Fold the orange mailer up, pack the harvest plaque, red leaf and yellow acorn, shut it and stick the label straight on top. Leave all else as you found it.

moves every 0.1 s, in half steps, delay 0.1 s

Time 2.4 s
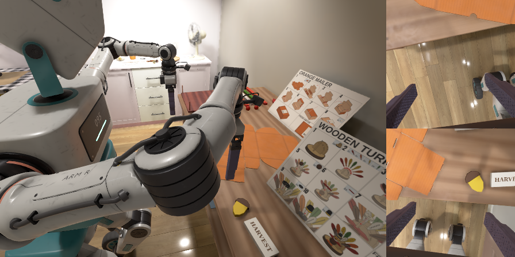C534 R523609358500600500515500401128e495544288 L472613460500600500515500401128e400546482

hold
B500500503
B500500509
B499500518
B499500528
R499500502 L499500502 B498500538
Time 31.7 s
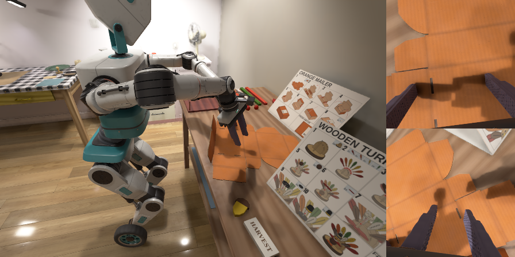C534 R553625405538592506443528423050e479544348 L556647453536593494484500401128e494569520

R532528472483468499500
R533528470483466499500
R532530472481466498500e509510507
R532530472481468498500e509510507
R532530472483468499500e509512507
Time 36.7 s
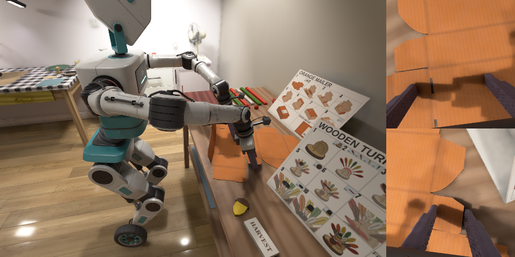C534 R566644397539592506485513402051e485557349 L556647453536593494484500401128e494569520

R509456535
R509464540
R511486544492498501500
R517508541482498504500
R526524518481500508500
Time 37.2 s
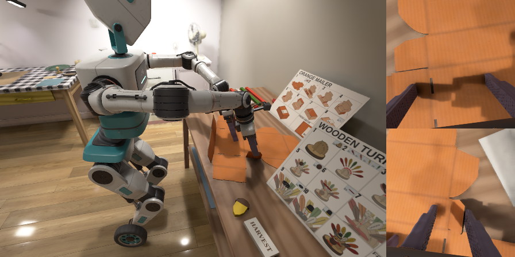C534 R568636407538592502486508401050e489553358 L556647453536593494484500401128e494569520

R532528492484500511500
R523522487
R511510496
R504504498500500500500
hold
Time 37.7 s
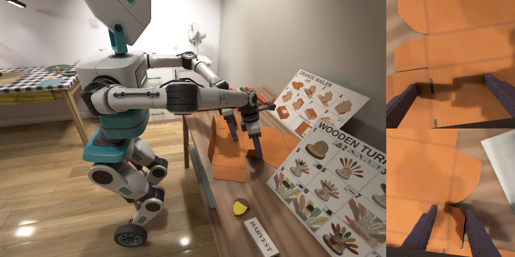C534 R572640406534594495486500401050e492556365 L556647453536593494484500401128e494569520

R503504500500500500460
R504504501500500500460
R504504501499500502460
R503504500499500502460
R502506501500500500473
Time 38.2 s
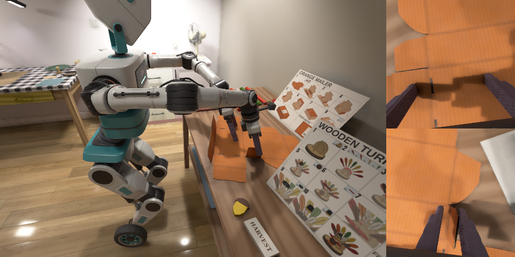C534 R572640406534594495486500401010e493556365 L556647453536593494484500401128e494569520

hold
hold
hold
hold
R504504501
R504504498
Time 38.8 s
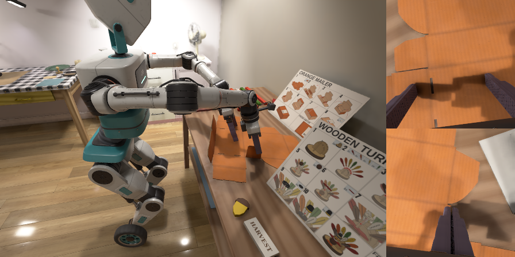C534 R572640405534594494485499401002e492556365 L556647453536593494484500401128e494569520

R502504497
hold
hold
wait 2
R502506497
hold
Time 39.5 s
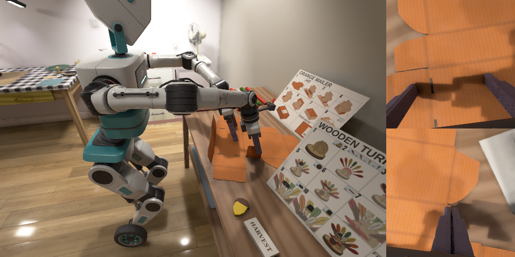C534 R572640405534594495485501401002e492556364 L556647453536593494484500401128e494569520

hold
R488494499498498499504
R473482502496498495500
R461476505497498490500
R456476511497496488500e476462472
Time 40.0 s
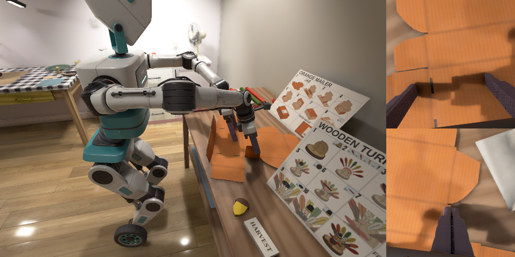C534 R568637404543590492483500401002e489552359 L555647453535593492481499402128e494569521

R451482515499494489500e479464478
R449492516499494489504e482478478
R447500517499494489500e485502473
R447510517497494488500e490516474
R448522515499494492500e494516482
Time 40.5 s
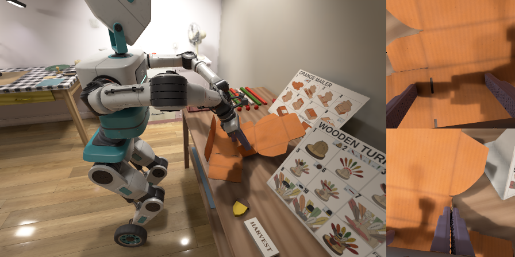C534 R558634406560579490483500401003e485549353 L555647453535593493480500402128e494569521

R448534515500496500500e499516492
R449548514499496507500
R453560514500494510500
R467568510500494510500
R482572506500494510500
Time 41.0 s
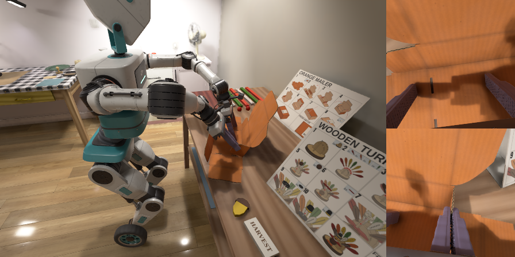C534 R548638408565575490484501401003e485553351 L555647453536593493480500402128e494569520

R495572504499496507500
R505570504499496504500
R509570502500496503500
R511566499
R508558499502498520500
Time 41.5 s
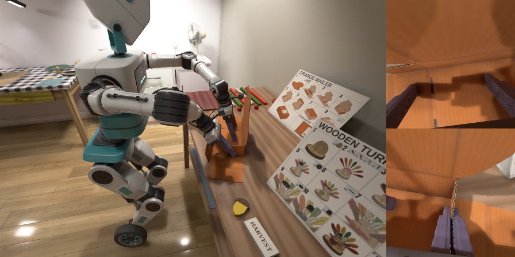C534 R547646408568573489485500401003e487559353 L555647453537593493482500402127e494569520

R507552498504498534500
R506552499507498531500 L501540506502496507500
R506550499e501518496
hold
R506548499501498508500
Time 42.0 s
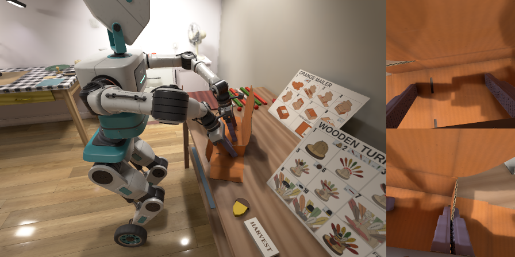C534 R547647408558581491485500401003e487557352 L555647453536593493482500402127e494569520

hold
hold
L501522506501496506460
L501502506501496506460
L501480506502496504460
L505460504
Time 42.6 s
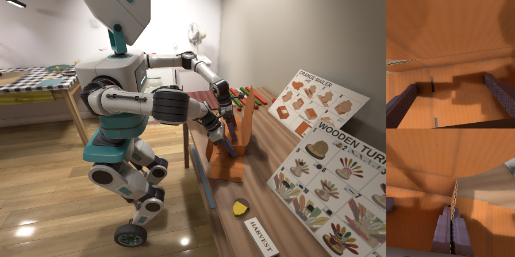C534 R547647408558581491485500401003e486556352 L555645454535594494484500401120e494568520

L516452518499500494460
L530456536497502488460
L542462550496502482460
L547470557496502476460
L549474561496502476460
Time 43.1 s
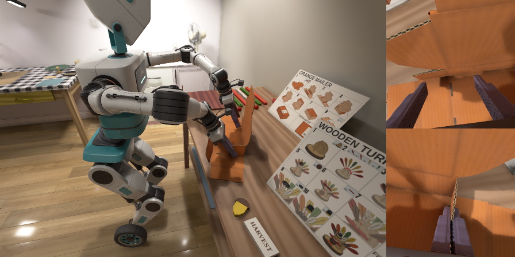C534 R547647408558581491485500401003e487556352 L562632464548587492482500402073e491562533

L547476560496502476460
L540482549496500482460
L536490535498500486467
L536514515
L537542501
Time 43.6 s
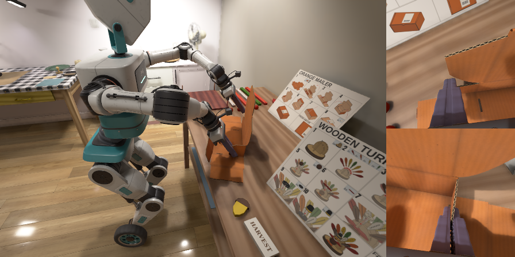C534 R547647408558581491485500401003e487556353 L571628475561579489482500402000e488562543

L539556492
L528556494
L485538496499500504500
L439520493501500508500
L418518469503500515500
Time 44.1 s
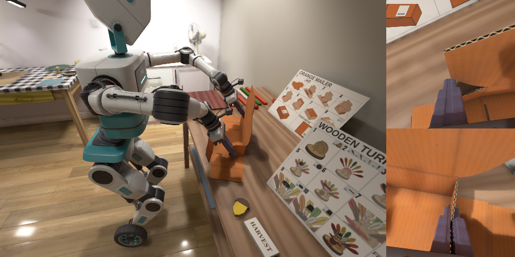C534 R547647408558581491485500401003e487556353 L570637474559580489482500402000e489566541

L423520443504500521500
L446516420504500524500
L471514414504500524500
L499510426504500518500
L520508445501502511500
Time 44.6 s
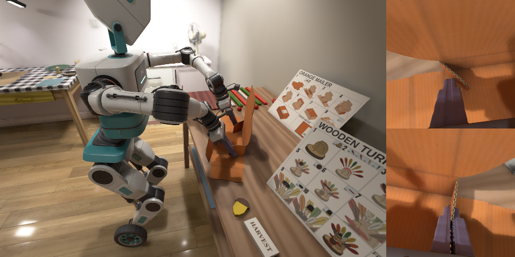C534 R547647408558581491485500401003e487556353 L557639456544590493482501402000e493566526

L521506470
hold
hold
hold
hold
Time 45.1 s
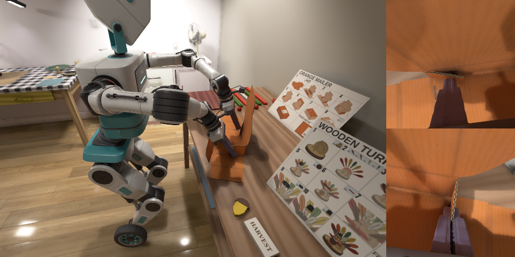C534 R547647408558581491485500401003e487556353 L559639452542590492481500402000e494566521

hold
L510508500
L513510500
L512510501
hold
hold
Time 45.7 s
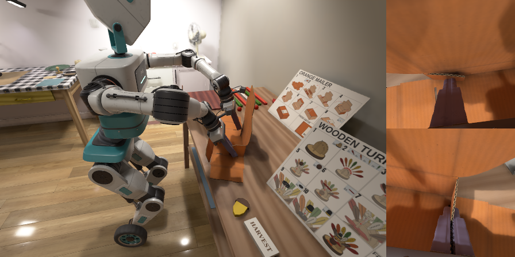C534 R547647408558581491485500401003e487556353 L560640452542590492481500402000e494567521

L506508499
hold
L494488505502500504500
L478464516503500510500
L458446531502500517500
L438444543505500526500
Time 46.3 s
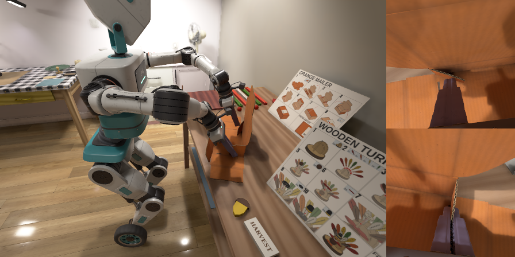C534 R547647408558581491485500401003e487556353 L554632456537593493481500402000e493562525

L426460556505500529500e486462547
L420484564505500526500
L416498572504500524500
L415502573504500524500
L427520565506500522500
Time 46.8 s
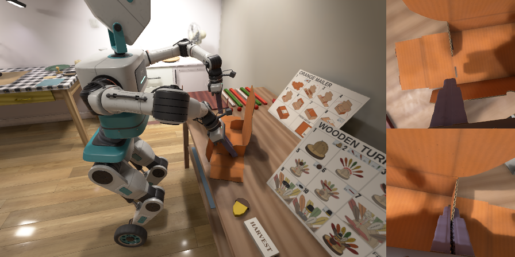C534 R547647408558581491485500401003e487556353 L532625474516599497481500402000e487556542

L444544553505500519500
L468562531
L493566512
L521558499
L545542494
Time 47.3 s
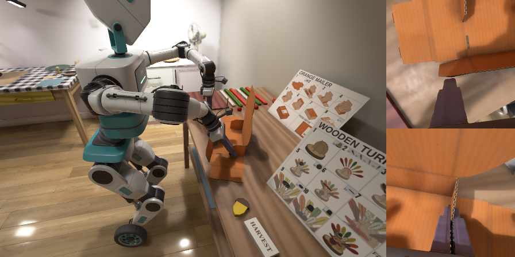C534 R547647409558581491485500401003e487556353 L524639481508600499481500402000e486562548

L565526485500500503500
L578518472
L574512451
L556508432
L523506422
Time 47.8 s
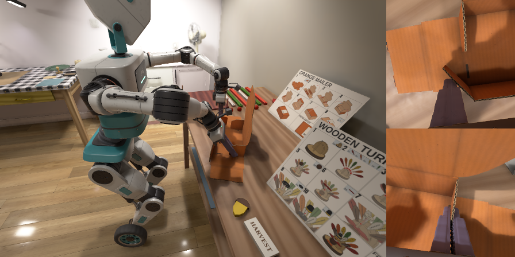C534 R547647409557581490484500401003e487556353 L540642471506600499481500402000e492566531

L486506421
L466504430
L461506449e501490486
L481494482
R500548500 L504476501
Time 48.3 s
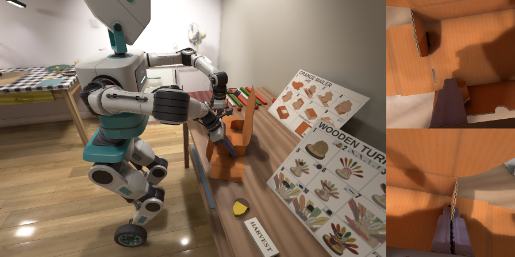C534 R548647408558581490484500401003e487556353 L534641457508600499481501402000e494564523

L522458507
L531448512
L529450512
L523462510
L516480505
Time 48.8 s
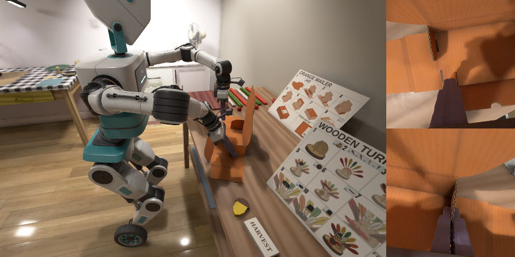C534 R548647408558581491484500401003e487556353 L539628460508600499481500402000e493559523

hold
hold
hold
hold
hold
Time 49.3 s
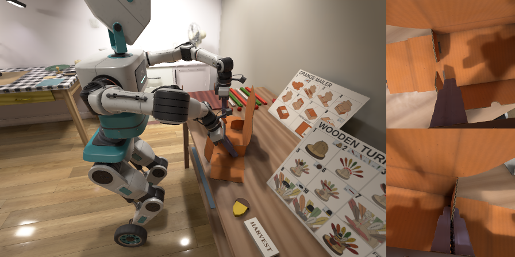C534 R548647408558581491484500401003e487556353 L539627460507600499481500402000e493558523

L504506498
hold
hold
L511504521500484500540
L518504545500470503540
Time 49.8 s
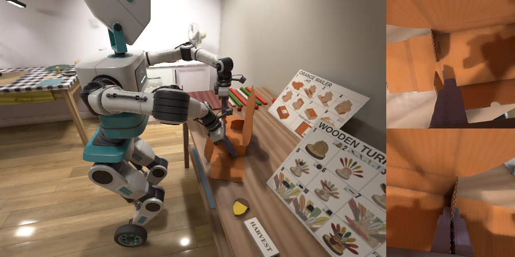C534 R548647408558581491485500401003e487556353 L540627462508600499486500401000e493558524

L523504556500464503540
L521504554500464503540
L523502556500464503540
L523504556500464503530
L521504554502464501500
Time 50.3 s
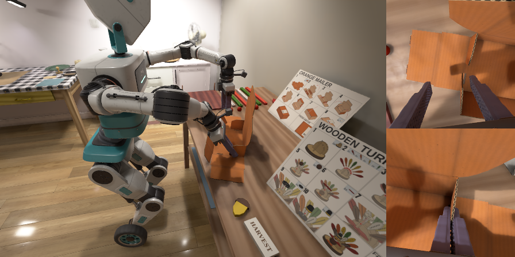C534 R548647408558581491485500401003e487556353 L544626477506600501519500402080e491558532

L521504554502464501500
L521508552500464503500
L518512549499464502500
L517516546500464500500
R500548500502498507500 L515518542500464500500
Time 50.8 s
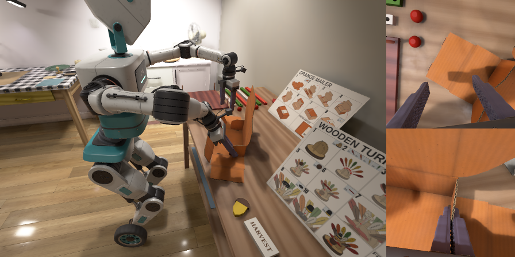C534 R548647408558581491485500401003e487556353 L548628491505600503551500414080e489559539

R500548500511498506500 L517520541497464500500
R500548503516498505500 L515522542497464500500
L514522541500464500500
R500548503508498506500 L514522541500464500500
L515522539498464499500
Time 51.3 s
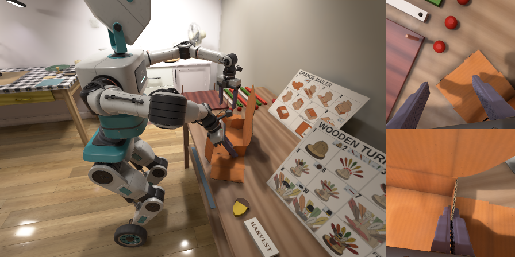C534 R548647408559581495485505401003e485557349 L550632502505600503577498437080e487561544

L516524535498464499500
L518528526498464499500e498506506
L521536516498466499500e502510497
L521544506498470499500e502514494
L516552499498476499500
